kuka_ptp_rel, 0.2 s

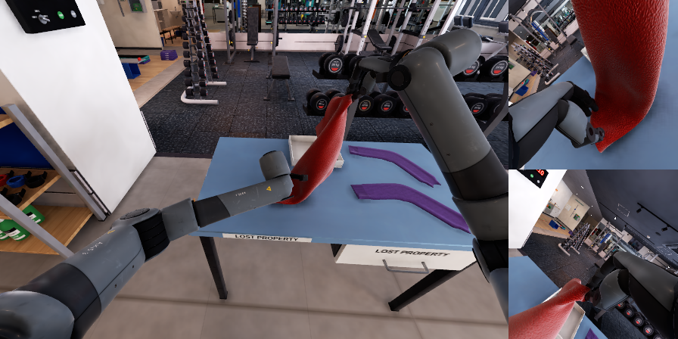R joints 52 45 -15 97 47 -69 17, 726 -209 1194, 42 15 -89, 85 29 45, 0, tips 16 34 123, 24 50 125, 6 48 125, -13 48 121. L joints 54 20 -61 78 24 -72 66, 665 -22 853, -1 -1 -100, -100 1 1, 34, tips 17 -22 123, 26 -72 125, 6 -72 124, -15 -73 121. Torso joints 640. Base. Camera 134 8 1403, 75 8 -66, 10 -99 0

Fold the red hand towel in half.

R: PTP_REL {A1 -0.07, A2 0.04, A3 0.06, A4 0.12, A5 0.02, A6 -0.03, A7 0.02}
R: GRIP(0.1)
L: PTP_REL {A1 -1.43, A2 -0.64, A3 -1.00, A4 -2.10, A5 -1.46, A6 2.60, A7 0.45}
L: GRIP(33.4)
